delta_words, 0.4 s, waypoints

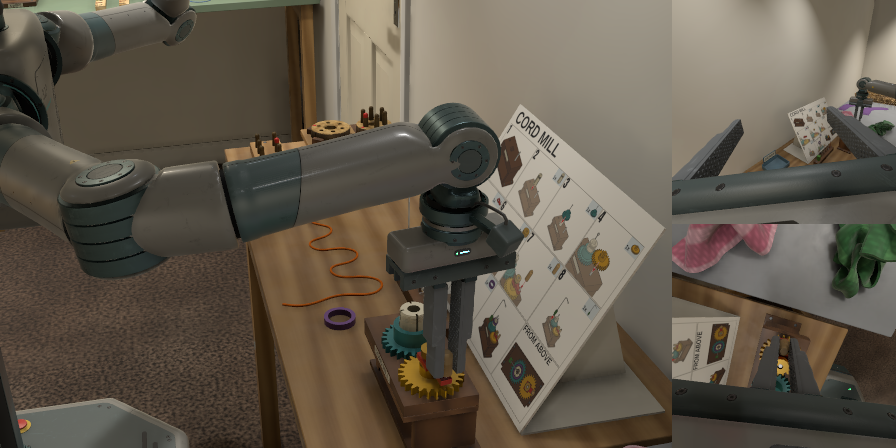R 108 592 808, -1 100 0, -94 -1 -35, 15. L -143 257 1592, 81 7 -58, -57 -12 -81, 128. Base. Camera 727, -1 46 89, 100 2 0

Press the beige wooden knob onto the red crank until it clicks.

R down 22 near 2 tipaway 0 close 6 L right 0 B500500500
